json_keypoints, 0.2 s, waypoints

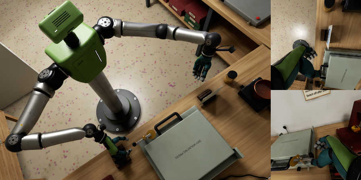R 581 -211 201, 43 63 -65, 83 -56 -1, 43, tips 15 18 124, 21 76 125, 4 77 125, -13 77 122, -27 79 109. L 679 323 280, 34 -78 -53, 29 -45 85, 54, tips 15 -12 124, 21 -82 125, 4 -81 125, -13 -82 122, -28 -84 110. Camera 788 -191 1199, -35 23 -91, 75 65 -13
{"right": {"points": [530.0, -286.7, 278.9, 555.0, -192.8, 201.6, 607.3, -228.6, 201.1], "thumb": [15.0, 18.2, 124.1], "index": [20.9, 76.4, 125.3], "middle": [3.8, 76.7, 125.0], "ring": [-12.7, 76.7, 121.6], "little": [-27.1, 78.8, 109.4]}, "left": {"points": [638.6, 416.0, 344.0, 689.4, 305.7, 311.9, 668.2, 339.3, 249.1], "thumb": [15.1, -12.3, 124.2], "index": [20.9, -81.7, 125.2], "middle": [3.7, -81.4, 124.9], "ring": [-12.7, -82.1, 121.5], "little": [-27.8, -84.1, 109.6]}}

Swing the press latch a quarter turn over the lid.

{"right": {"points": [544.3, -264.9, 251.1, 574.2, -174.2, 173.7, 617.9, -204.2, 173.5], "thumb": [15.5, 24.9, 123.1], "index": [20.9, 70.6, 124.8], "middle": [3.8, 72.2, 124.5], "ring": [-12.7, 70.3, 121.6], "little": [-27.0, 73.2, 109.4]}, "left": {"points": [638.3, 415.5, 344.5, 689.4, 305.5, 311.8, 667.7, 339.3, 249.0], "thumb": [14.7, -12.7, 124.1], "index": [20.9, -81.9, 125.2], "middle": [3.7, -81.0, 124.9], "ring": [-12.6, -81.4, 121.6], "little": [-27.7, -83.5, 109.5]}}
